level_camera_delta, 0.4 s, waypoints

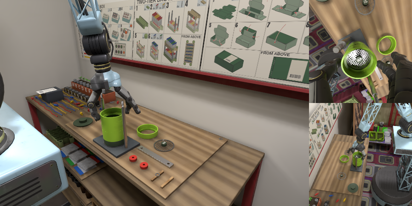R -176 335 729, 10 99 3, 96 -11 27, 98, tips 0 -65 175, 30 95 176, 0 56 178, -30 98 176. Base. Camera 1275, -1 38 93, 100 2 0

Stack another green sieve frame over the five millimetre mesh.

R500473500500500500505t500497501i500502499m500503500r500502499 B500500500
